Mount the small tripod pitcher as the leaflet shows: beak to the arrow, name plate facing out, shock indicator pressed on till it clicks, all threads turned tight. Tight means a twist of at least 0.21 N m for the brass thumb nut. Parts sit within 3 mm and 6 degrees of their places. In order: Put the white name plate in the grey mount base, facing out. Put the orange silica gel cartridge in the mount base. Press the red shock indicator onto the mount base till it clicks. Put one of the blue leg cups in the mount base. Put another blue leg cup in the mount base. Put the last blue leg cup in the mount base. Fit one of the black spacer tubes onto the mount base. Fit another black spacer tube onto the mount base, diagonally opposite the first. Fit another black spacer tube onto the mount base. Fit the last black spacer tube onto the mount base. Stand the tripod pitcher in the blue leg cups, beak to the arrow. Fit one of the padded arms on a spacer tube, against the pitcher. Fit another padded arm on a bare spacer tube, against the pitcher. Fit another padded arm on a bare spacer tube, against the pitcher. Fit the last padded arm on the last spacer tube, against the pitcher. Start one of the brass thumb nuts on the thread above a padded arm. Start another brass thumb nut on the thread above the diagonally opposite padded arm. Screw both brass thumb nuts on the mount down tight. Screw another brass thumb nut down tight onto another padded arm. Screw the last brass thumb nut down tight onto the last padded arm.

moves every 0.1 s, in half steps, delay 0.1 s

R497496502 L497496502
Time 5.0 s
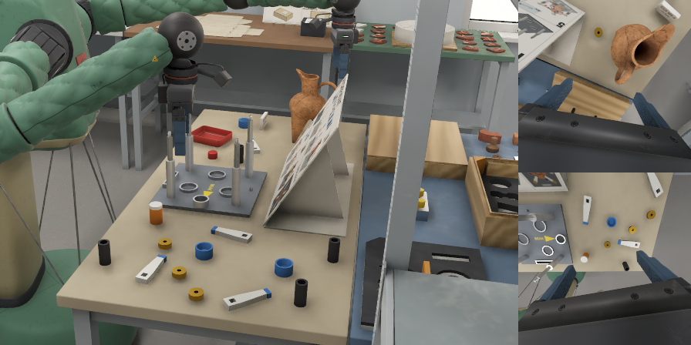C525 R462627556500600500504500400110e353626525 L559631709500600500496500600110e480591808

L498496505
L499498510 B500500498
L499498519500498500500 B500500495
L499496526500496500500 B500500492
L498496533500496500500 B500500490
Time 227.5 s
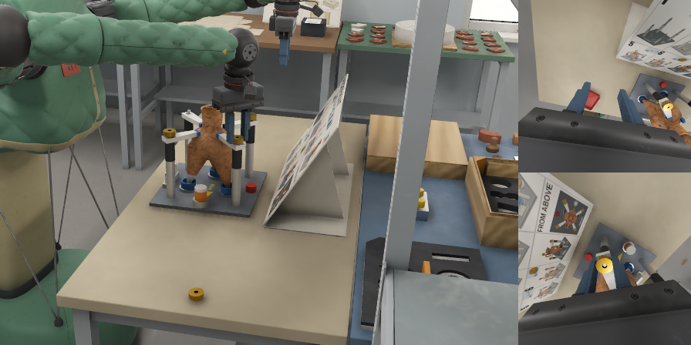C525 R489644602500600500415500447027e381570538 L518621694500600500485500401050e495591816

hold
R498494501
R498484501
R498472501
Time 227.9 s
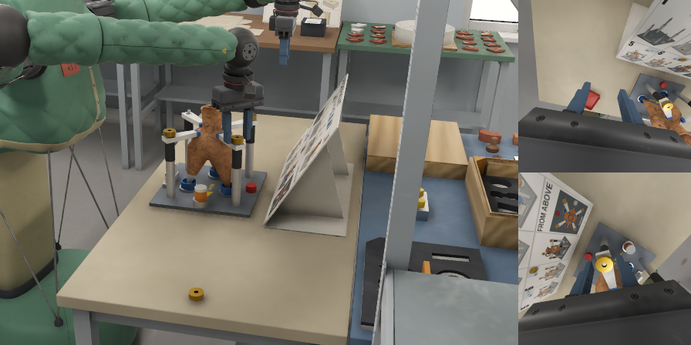C525 R489643602500600500415500447041e381570538 L518621695500600500485500401050e495591816

R499460494500496500500
R495458482500490500500
R490472457500478500500e486508492
R487490434500466500513e475518484
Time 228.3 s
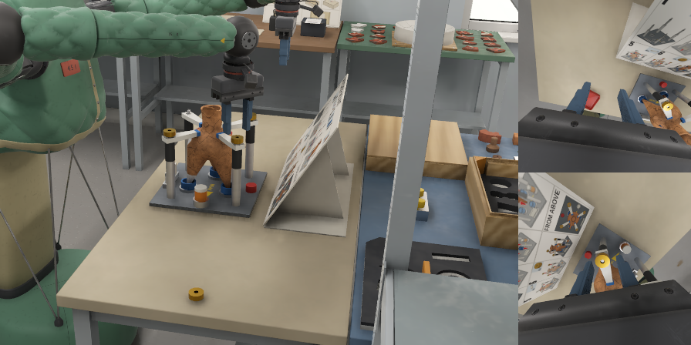C525 R488636599500600500418500443041e378569538 L518621695500600500485500401050e495591816

R483510416500460500500e470532478
R482524409500456500500e469540476
R482532409500454500500e472540479
R482536409500454500500
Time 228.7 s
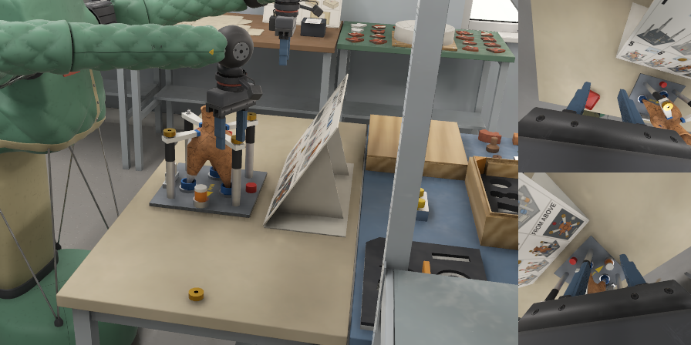C525 R485640579500600501442501418054e367576531 L518621694500600500485500401050e495591816

R483538411498456501500
R483542411498456501500
R483544411499454498500e479536486
R483546414499456498500e483532489
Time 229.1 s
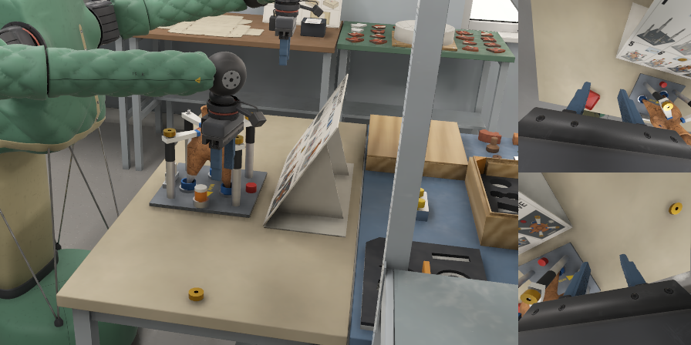C525 R482649562500600501468500405054e361583528 L518621695500600500485500401050e495591816

R483544414497456499500e486528492
R483546414498458501500e489530492
R483546416500458500500e492530493
R484548413500456500500e494528494
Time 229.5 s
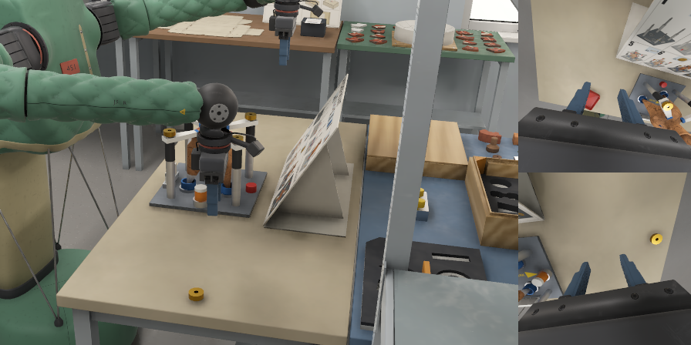C525 R479659543500600501499501400054e354589525 L518621695500600500485500401050e495591816

R484546413497456499500e497526495
R483548416497458499500e500526496
R483544418500458500500e505524497
R485542422500460500500e506520499
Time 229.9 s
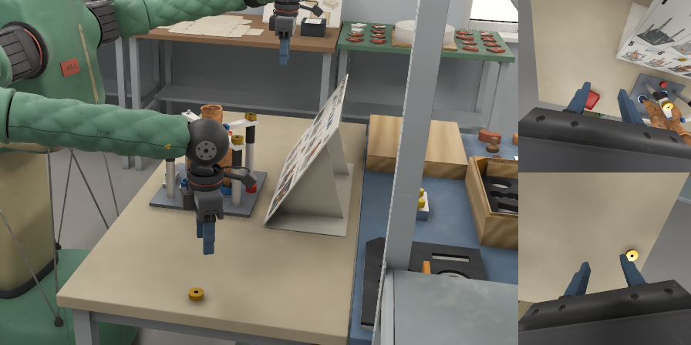C525 R476670524500600500531500405054e350595524 L518621694500600500485500401050e495591816

R487534434499466498500
R487528448497474499500
R493516467497484499500
R496510484498490501500
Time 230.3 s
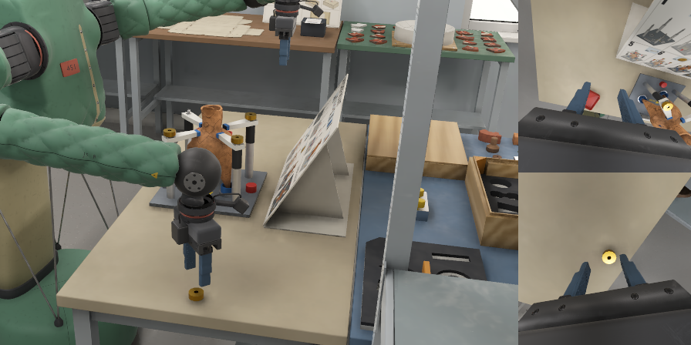C525 R473678511500600500552500414054e348599523 L518621694500600500485500401050e495591816

R499504494
R499500498500498500500
hold
hold
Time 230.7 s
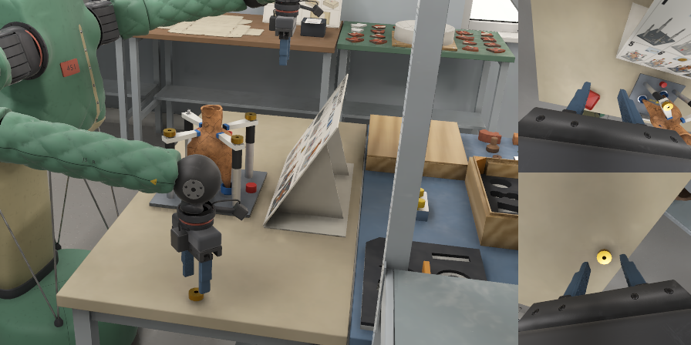C525 R473680509499600500555500416054e349600523 L518621695500600500485500401050e495591816

R497494504
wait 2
R499496503
R499502503
R499510503
R497520504
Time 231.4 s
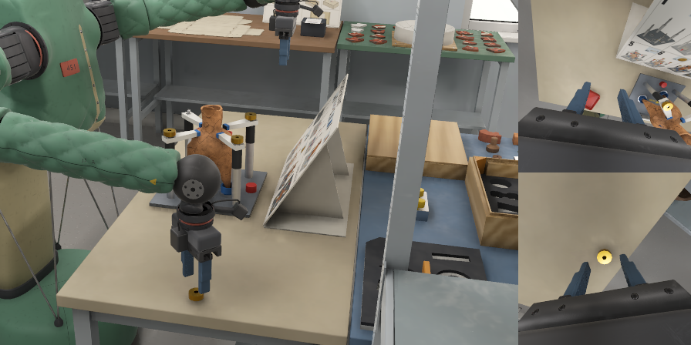C525 R473680509500600500554500416054e349600523 L518621695500600500485500401050e495591816

R497528504
R497528504
R499518503e524504503
R499506503e518496504
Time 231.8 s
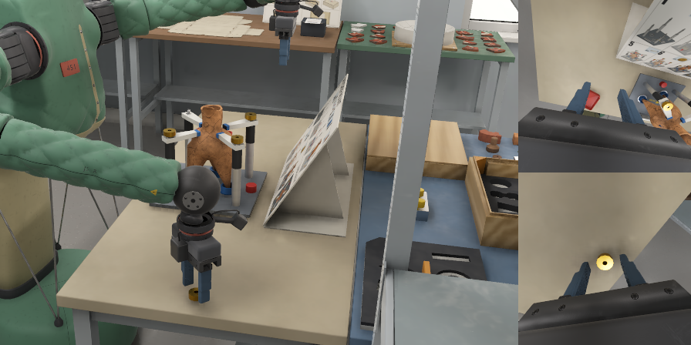C525 R473686509499600500554500416054e349602523 L518621694500600500485500401050e495591816

hold
hold
hold
R498498501500500500460
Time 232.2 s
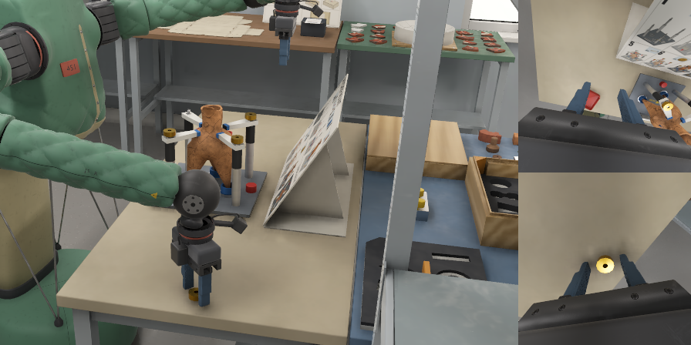C525 R473687509500600500554500416054e350601523 L518621695500600500485500401050e495591816

R498498501500500500460
R499496503500500500460
R499496503499500498471
hold
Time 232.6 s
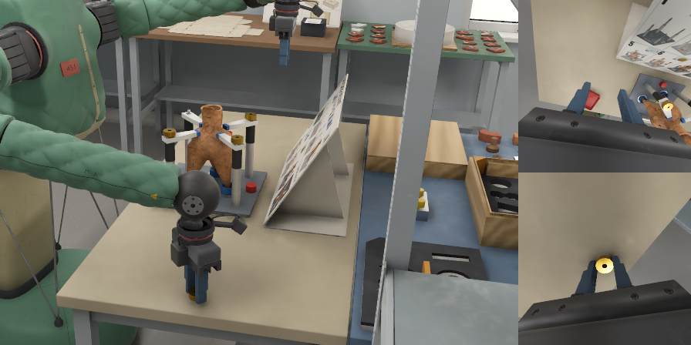C525 R473687509500600500554500416028e350601523 L518621694500600500485500401050e495591816

hold
hold
hold
R497482504
R498466508500498500500
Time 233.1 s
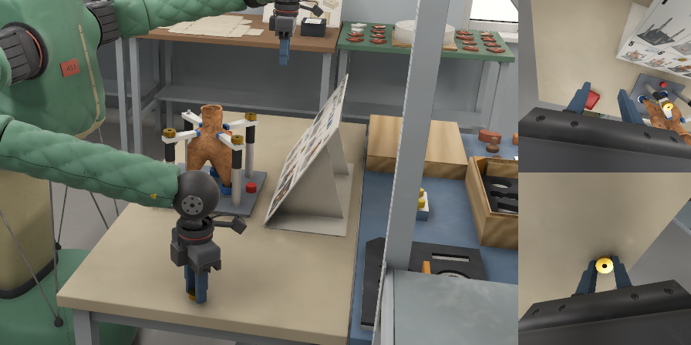C525 R473687509500600500555500416028e349601523 L518621695500600500485500401050e495591816

R496446523500486500500
R494434542500474500500
R492432561500462500500
R490436574501454502500e504480503
